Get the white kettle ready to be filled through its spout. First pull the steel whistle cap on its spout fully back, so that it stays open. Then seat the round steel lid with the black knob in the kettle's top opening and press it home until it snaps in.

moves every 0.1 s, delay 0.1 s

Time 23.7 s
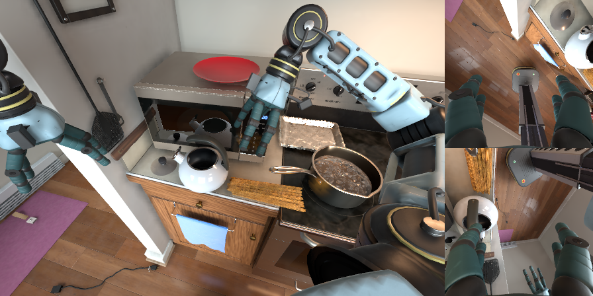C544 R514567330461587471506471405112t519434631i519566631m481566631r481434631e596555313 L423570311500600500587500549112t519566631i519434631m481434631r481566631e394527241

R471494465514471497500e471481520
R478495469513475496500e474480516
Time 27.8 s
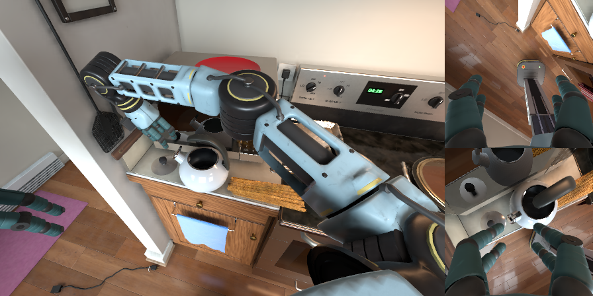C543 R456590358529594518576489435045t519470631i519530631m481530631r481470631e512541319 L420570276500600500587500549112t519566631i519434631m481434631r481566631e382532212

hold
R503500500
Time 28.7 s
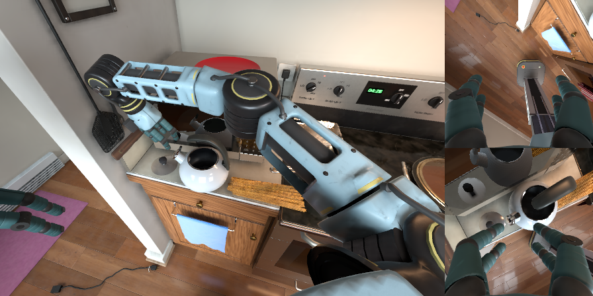C543 R458592358529594519576489435045t519470631i519530631m481530631r481470631e514541320 L420569276500600500587500549112t519566631i519434631m481434631r481566631e382531213

R525530496
R524528496
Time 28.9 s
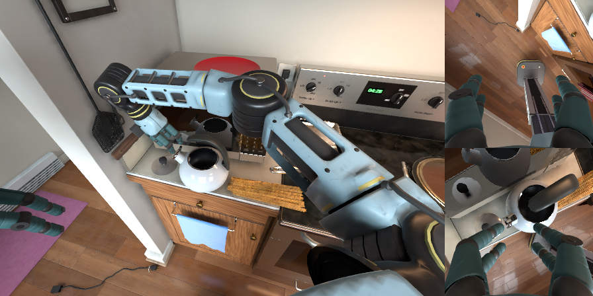C543 R462597357529594519575489435045t519470631i519530631m481530631r481470631e518542323 L420569276500600500587500549112t519566631i519434631m481434631r481566631e382531212

R520523496
R516518496
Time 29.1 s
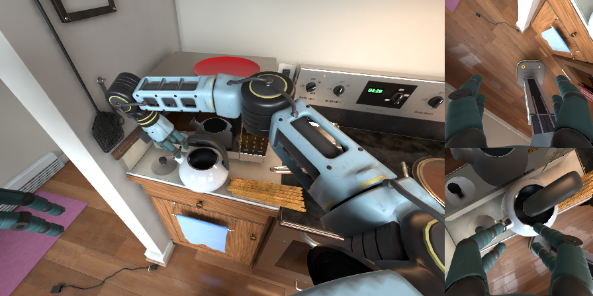C543 R465602357529594519575490435045t519470631i519530631m481530631r481470631e522544325 L420569276500600500587500549112t519566631i519434631m481434631r481566631e382531212

R513515497
R513513497
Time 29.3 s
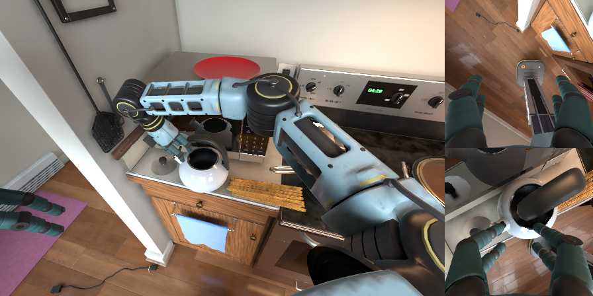C543 R467605356529594518575490435045t519470631i519530631m481530631r481470631e525545327 L420569276500600500587500549112t519566631i519434631m481434631r481566631e382531212

R513514497
R513515498
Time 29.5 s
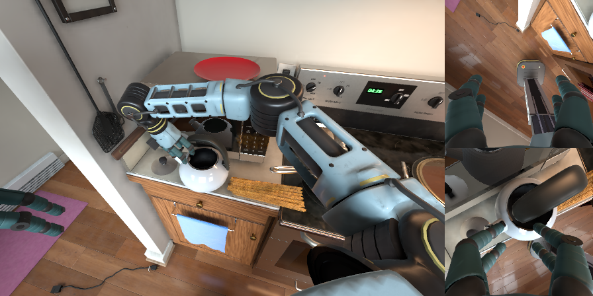C543 R469607356529594519575490435045t519469631i519530631m481530631r481470631e527546328 L420569276500600500587500549112t519566631i519434631m481434631r481566631e382532213

R512513498
R510511498
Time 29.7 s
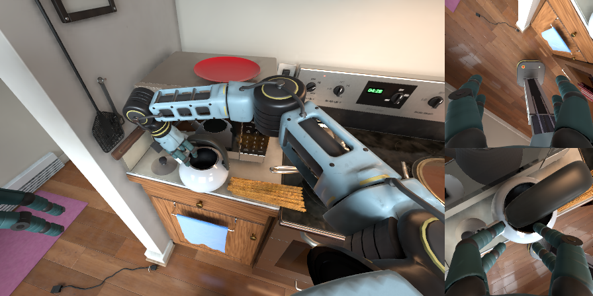C543 R471609356529594518575490435045t519469631i519530631m481530631r481470631e529547328 L420569276500600500587500549112t519566631i519434631m481434631r481566631e382531212

R508507498
hold
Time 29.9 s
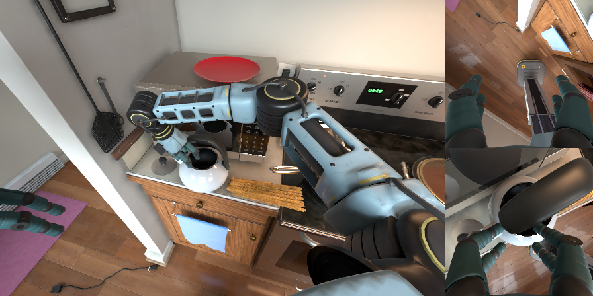C544 R472611355529594518575489435045t519469631i519530631m481530631r481470631e530547329 L420569276500600500587500549112t519566631i519434631m481434631r481566631e382531212

hold
hold
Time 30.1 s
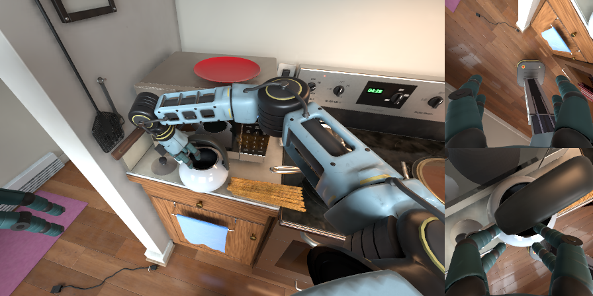C543 R473611355529594519575490435046t519468631i519530631m481530631r481470631e531548329 L420569276500600500587500549112t519566631i519434631m481434631r481566631e382531213

Rt500502501
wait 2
R500497500t500502500
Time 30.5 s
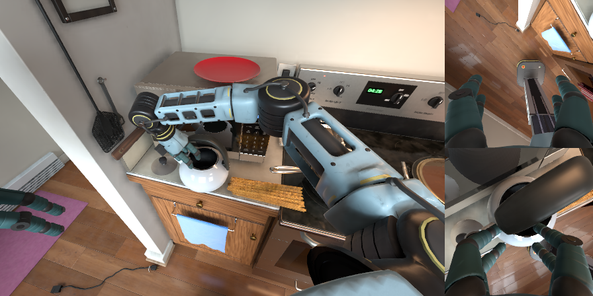C543 R473611355529594519575490435046t519468631i519530631m481530631r481470631e531548329 L420569276500600500587500549112t519566631i519434631m481434631r481566631e382532213

R496492501
R490481502t500502500
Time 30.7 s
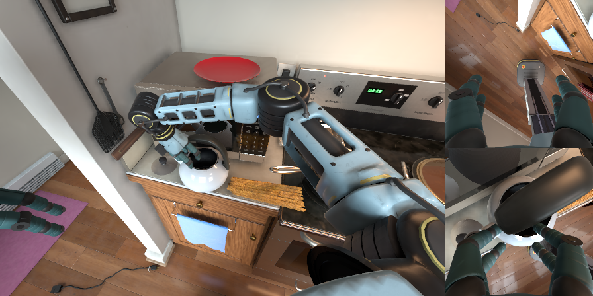C543 R473611355529594519575490435045t519469632i519530631m481530631r481470631e531548329 L420569276500600500587500549112t519566631i519434631m481434631r481566631e382531213

R482473502500497501500
R469472500501489502500t500499500
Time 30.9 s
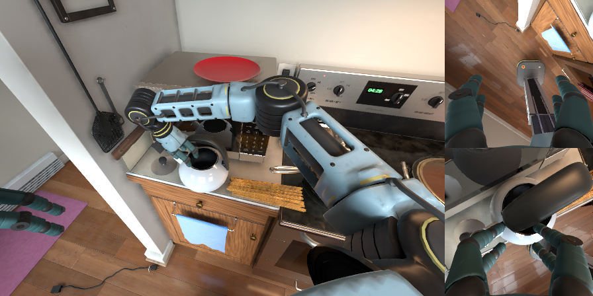C544 R471608356529594518575489435044t519470631i519530631m481530631r481470631e530547328 L420569276500600500587500549112t519566631i519434631m481434631r481566631e382531212

R457478498502480503500
R445485497503470504500
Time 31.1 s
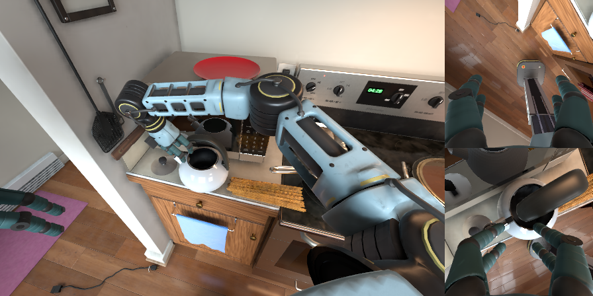C543 R466603356527594520579490439044t519470631i519530631m481530631r481470631e526545327 L420569276500600500587500549112t519566631i519434631m481434631r481566631e382531212

R439491497504464505500
R441495497504464506500
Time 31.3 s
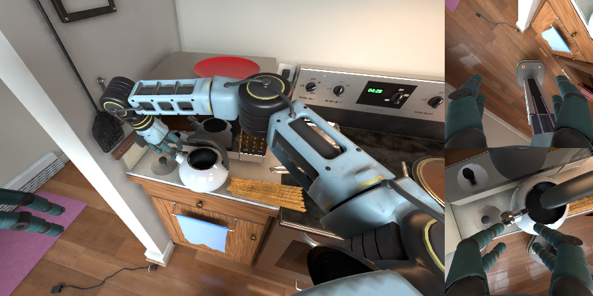C543 R456601356522594525588492453045t519469631i519530631m481530631r481470631e521544325 L420569276500600500587500549112t519566631i519434631m481434631r481566631e382531213

R449496497504467506500
R462497497503475505500
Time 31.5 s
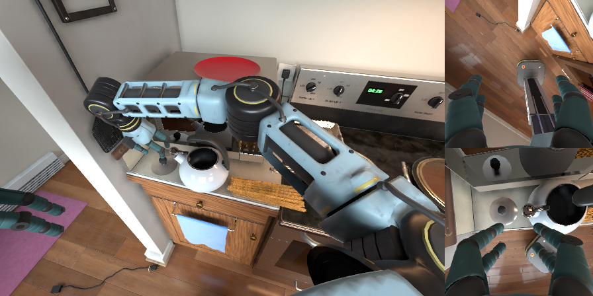C543 R447601356513594530596496472045t519469631i519530631m481530631r481469631e515544322 L420569276500600500587500549112t519566631i519434631m481434631r481566631e382531213

R475498498502483504500
R487499499501490502500
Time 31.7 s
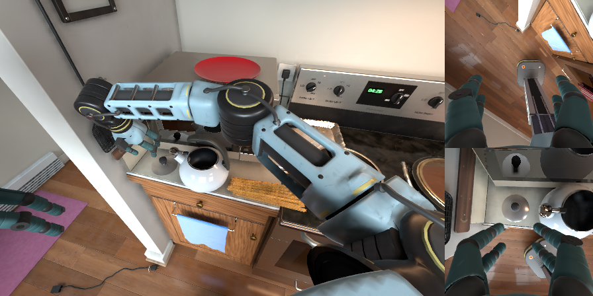C543 R440600356507594533599498485045t519469631i519530631m481530631r481469631e512545320 L420569276500600500587500549112t519566631i519434631m481434631r481566631e382531213

hold
hold
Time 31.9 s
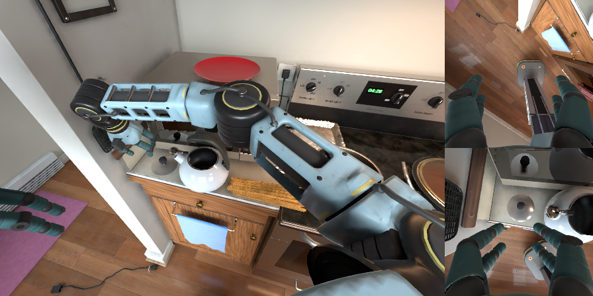C543 R438600356504594534600499490045t519469631i519530631m481530631r481469631e510545319 L420569276500600500587500549112t519566631i519434631m481434631r481566631e382531213

hold
hold
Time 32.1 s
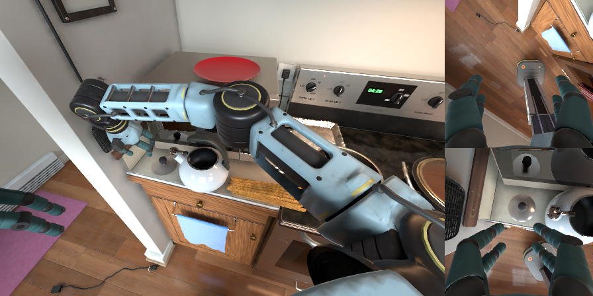C543 R437600356504594534600499491045t519469631i519530631m481530631r481469631e510545318 L420569276500600500587500549112t519566631i519434631m481434631r481566631e382531213

hold
R502503499e499504499 L502504499e500505501
R501511499e499511499 L502511499e500512501
R501520499e498520499 L501521499e500520501
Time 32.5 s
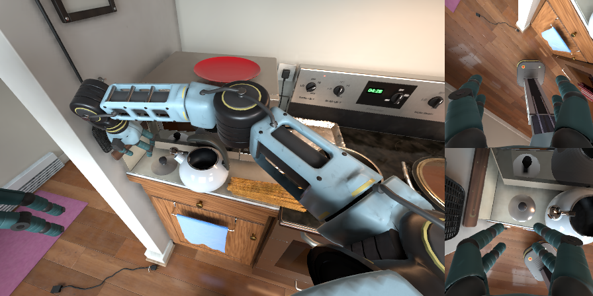C543 R437600356503594534600499491045t519469631i519530631m481530631r481469631e510545319 L420569276500600500587500549112t519566631i519434631m481434631r481566631e382532212

R501529500e499527499 L501529500e499526501
R502530500e499528500 L501530500e500527501
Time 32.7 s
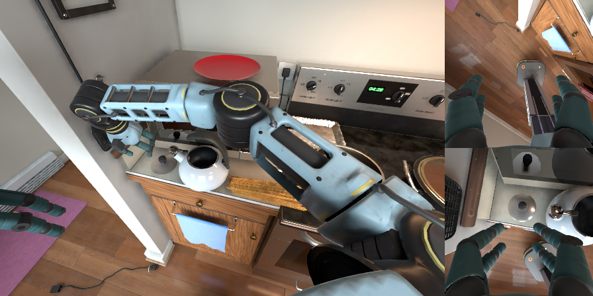C543 R437600356503594534600500491045t519469631i519530631m481530631r481469631e510545319 L420570276500600500587500549112t519566631i519434631m481434631r481566631e382532213

R502528500e499528500 L502528500e500527501
R502525499e499527500 L502525499e500526501
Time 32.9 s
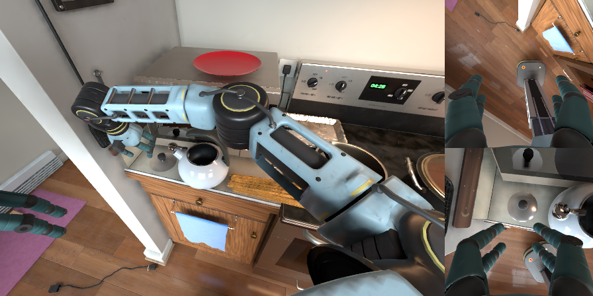C543 R437602356504594534600499491045t519469631i519530631m481530631r481469631e510546319 L420571276500600500587500549112t519566631i519434631m481434631r481566631e382532212

R502523499e499525499 L502523499e500525501
R502524499e499526499 L502523499e500525501
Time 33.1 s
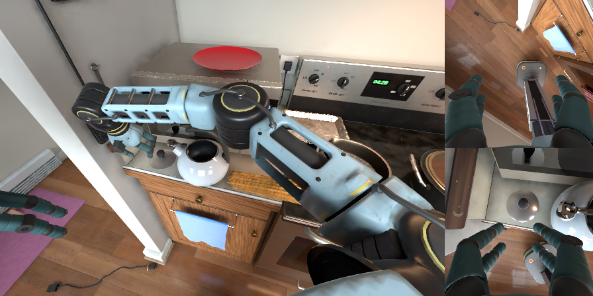C543 R437602356503594534600499491045t519469631i519530631m481530631r481469631e510546318 L420571276500600500587500549112t519566631i519434631m481434631r481566631e382532212

R502525499e499526499 L502525500e500526501
R502525499e499527499 L502525500e500526501
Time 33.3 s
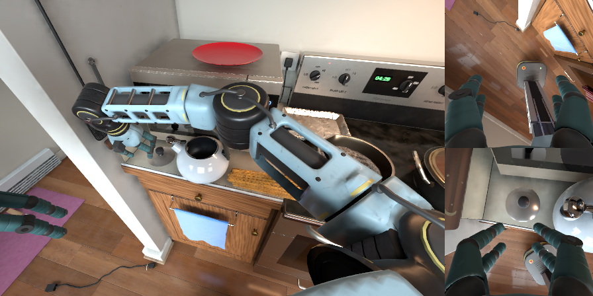C543 R437602356503594534600499491045t519469631i519530631m481530631r481469631e510546319 L420571276500600500587500549112t519566631i519434631m481434631r481566631e382532212

R502523500e499526499 L502523500e501525501
R502516500e499522499 L502516499e501521501
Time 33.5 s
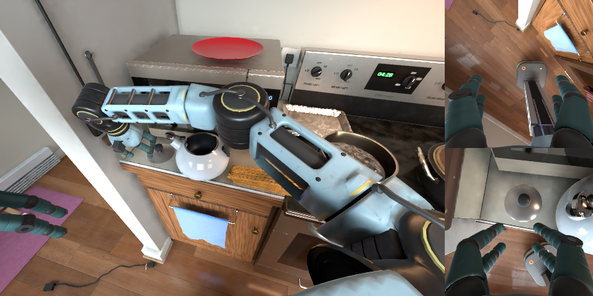C543 R437602356503594534600499491045t519469631i519530631m481530631r481469631e510546319 L420571276500600500587500549112t519566631i519434631m481434631r481566631e382532212

hold
L501503499
